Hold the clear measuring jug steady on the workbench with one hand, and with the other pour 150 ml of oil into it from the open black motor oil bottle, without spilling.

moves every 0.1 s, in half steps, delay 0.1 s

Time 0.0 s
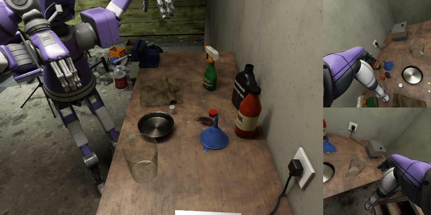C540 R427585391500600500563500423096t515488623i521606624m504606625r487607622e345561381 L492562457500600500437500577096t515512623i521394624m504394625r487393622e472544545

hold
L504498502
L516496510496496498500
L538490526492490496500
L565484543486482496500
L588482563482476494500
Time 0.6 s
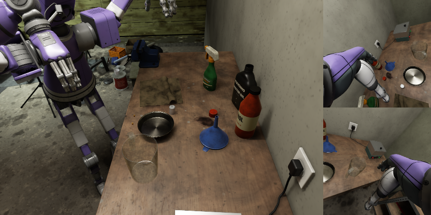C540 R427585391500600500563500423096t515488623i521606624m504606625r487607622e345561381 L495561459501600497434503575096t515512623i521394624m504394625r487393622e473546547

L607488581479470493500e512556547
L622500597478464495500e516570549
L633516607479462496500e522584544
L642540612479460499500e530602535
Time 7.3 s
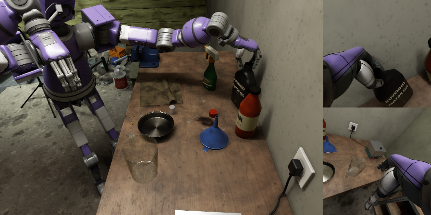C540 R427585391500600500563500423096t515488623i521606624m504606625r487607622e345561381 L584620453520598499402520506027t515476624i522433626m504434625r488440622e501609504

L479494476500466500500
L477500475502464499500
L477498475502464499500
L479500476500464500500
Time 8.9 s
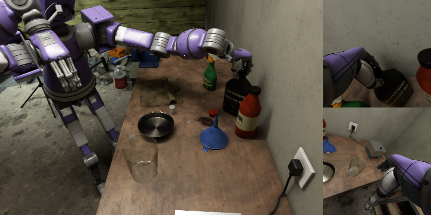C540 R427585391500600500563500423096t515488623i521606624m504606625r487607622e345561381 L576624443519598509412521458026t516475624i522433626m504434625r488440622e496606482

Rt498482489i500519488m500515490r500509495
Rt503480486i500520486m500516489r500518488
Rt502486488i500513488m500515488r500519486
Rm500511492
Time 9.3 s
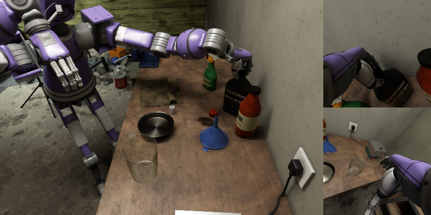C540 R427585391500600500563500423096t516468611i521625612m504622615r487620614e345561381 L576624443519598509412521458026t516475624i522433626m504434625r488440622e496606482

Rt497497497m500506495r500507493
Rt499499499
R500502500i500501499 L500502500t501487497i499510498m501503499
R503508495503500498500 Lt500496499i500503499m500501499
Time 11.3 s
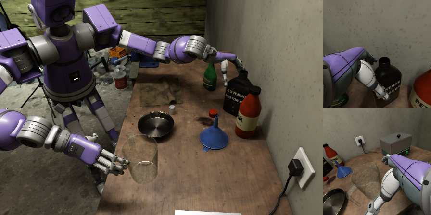C540 R454637361550568553572501430096t515464607i521630607m504630608r487631604e340605373 L570631448542585468421517442095t515508624i521398625m504398625r488397621e496627506

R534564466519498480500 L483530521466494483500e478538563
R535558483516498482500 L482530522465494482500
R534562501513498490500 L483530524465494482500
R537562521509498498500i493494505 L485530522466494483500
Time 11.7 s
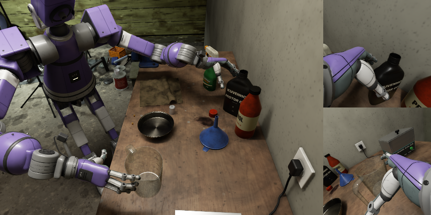C540 R461647355560552561573497431096t515464607i531635603m503633607r487631604e348620376 L567636452554568451425512435095t515508624i521398625m504398625r488397622e491635519

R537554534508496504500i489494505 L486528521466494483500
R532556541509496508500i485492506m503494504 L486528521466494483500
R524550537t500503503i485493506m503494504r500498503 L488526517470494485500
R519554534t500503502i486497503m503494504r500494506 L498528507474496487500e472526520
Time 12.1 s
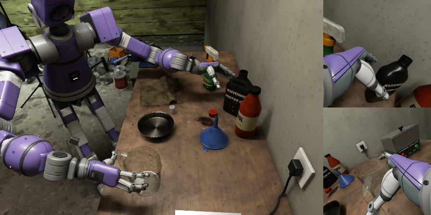C540 R468652358563551559571492430096t515464607i534630605m502635605r487631604e353626378 L564641457564547439429505430095t515508624i521398625m504398625r488397622e484643530

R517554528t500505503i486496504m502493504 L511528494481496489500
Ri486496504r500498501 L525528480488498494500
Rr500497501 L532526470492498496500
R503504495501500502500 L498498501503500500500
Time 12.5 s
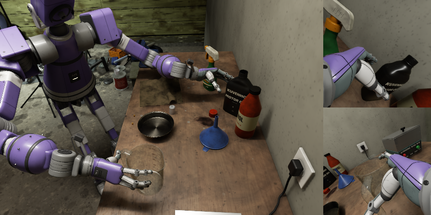C540 R470652360564552557571489430096t516466608i537631604m502635605r487629607e354626378 L566645456567535435431500428095t515508624i521398625m504398625r488397622e479648531

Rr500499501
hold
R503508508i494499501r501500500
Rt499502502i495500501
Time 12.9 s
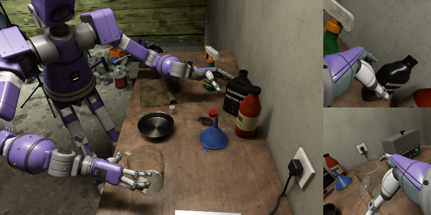C540 R470652358565553554570486429096t515468609i529628608m501633606r487627608e353626378 L565645457567536436431501428095t515508624i521398625m504398625r488397622e479649531

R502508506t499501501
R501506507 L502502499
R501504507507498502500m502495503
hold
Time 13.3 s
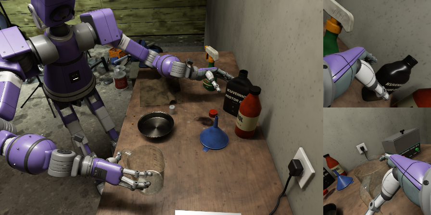C540 R470651358565552555570488430096t513468610i530629608m501633606r488627608e354626378 L565645456567537436431501428095t515508624i521398626m504398625r488397622e479649531

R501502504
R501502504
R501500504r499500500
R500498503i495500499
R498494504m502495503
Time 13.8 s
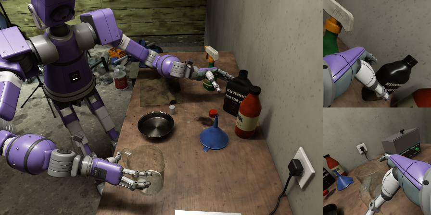C540 R470651358565552556570488429096t513469610i529628609m500633607r488627608e353626378 L565645456567537436431501428095t515508624i521398626m504398625r488397622e479649531

R494486502r501500500
R490474500t500501501
R483464495t499502502i498501500m502494504
R478462495i499501500m502494503
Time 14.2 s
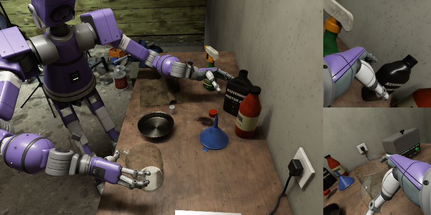C540 R469648359564552557570490430096t513469610i525626609m500632607r487627608e352624377 L565645456567537436431501428095t515508624i521398626m504398625r488397622e479649531

R467460493t499502501
R457464491
R449468490t500502501i499501500m502495503
R446472489
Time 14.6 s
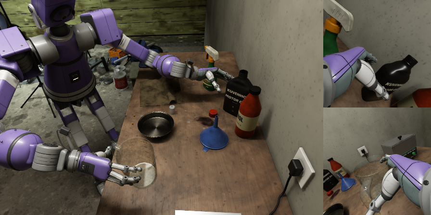C540 R462641357564552557570490430096t512470611i525625611m500631608r488626608e346620376 L565645456567537436431501428095t515508624i521398625m504398625r488397622e479649531

R457480491t503501501i496499500m504495503
R471486492t503502501i496499500
R486494498
hold
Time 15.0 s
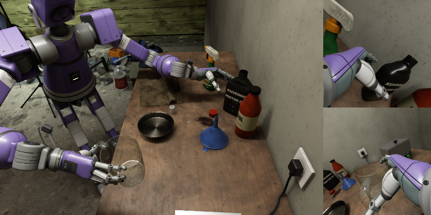C540 R453636355564552557570490430096t514471612i523623612m501630609r488626608e338618376 L565645456567537436431501428095t515508624i521398626m504398625r488397622e479649531

Rm503496502
R499500498t501500501
hold
R501502502498502501500
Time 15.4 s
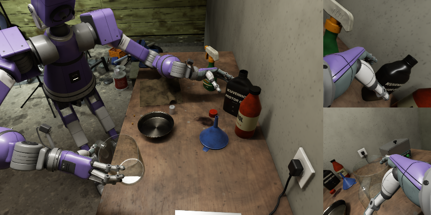C540 R452636355564552557571490430096t515472613i523622613m501629610r488626608e337618376 L565645456567537436431501428095t515508624i521398626m504398625r488397622e479649531

R505504506498504501500t500501500m503496502
R510508515495512504500t500501501i498501500e493474495
R514512524492518506500e491456492
R517514528492520506500e497452490
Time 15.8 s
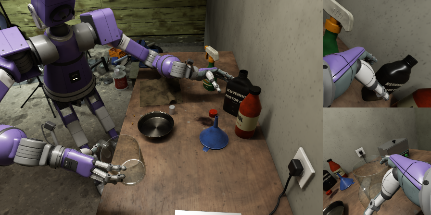C540 R454638357566555552566490426096t514473613i522622613m501629610r488626608e336615376 L565645456567537436431501428095t515508624i521398625m504398625r488397622e479649531

R516518530493518508500m503496503
R516514530495518507500
R520514532492520506500t501501501i499501500m502495503
R523520533489526509500
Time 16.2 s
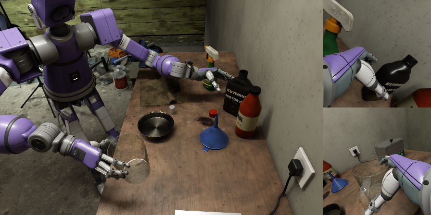C540 R458641363569561540557489418096t514473614i522621614m502628611r488627608e336609374 L565645456567537436431501428095t515508624i521398625m504398625r488397622e479649531

R525522531489528509500t501500500i500502499m502496502
R526522530488528507500t500499499m502497501
R523522525489524506500t500498499i500503498
R518522519494518505500t500498499i499503498
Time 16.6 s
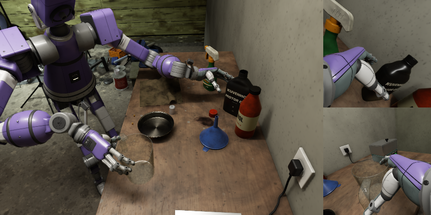C540 R463646369571567521541485410096t515472614i522620614m501628612r488627608e342621376 L565645456567537436431501428095t515508624i521398626m504398625r488397622e479649531

R510522513495512504500
R505518506
R501516504i499503498
R500510500
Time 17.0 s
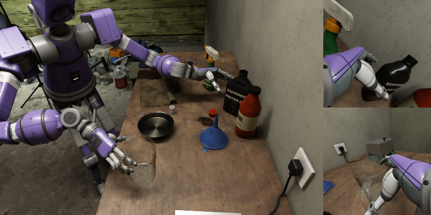C540 R465651371571569514534483408096t514471613i522621614m502628611r488627608e347626378 L565645456567537436431501428095t515508624i521398626m504398625r488397622e479649531

R500506500t501499499
hold
hold
R498504501500498503500
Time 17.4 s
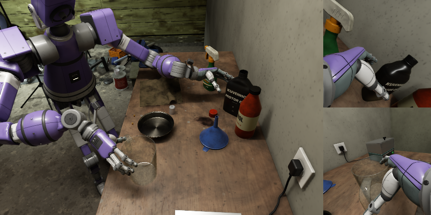C540 R465651371571569514535483408096t515469612i522622614m502628611r488627608e347627378 L565645456567537436431501428095t515508624i521398626m504398625r488397622e479649531

R496506501497494505500t500499500i499503498m502498501r500501499
R493508501493488511500t500497497i499505496m502500499r500503498
R489508499491484517500t500495495i499507494m502502497r500504497
R486506498488480520500
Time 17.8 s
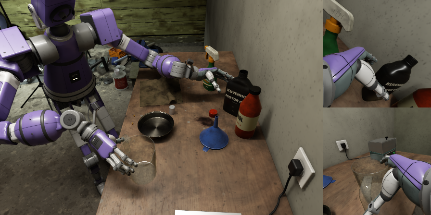C540 R464653371566574515541482411096t515467610i523625611m503630610r488628607e347625378 L565645456567537436431501428095t515508624i521398625m504398625r488397622e479649531

R483504495486478521500t500497497i498505496
R483502491486476524500i498504496
R483498488486476524500
R483496485486476524500i498503497
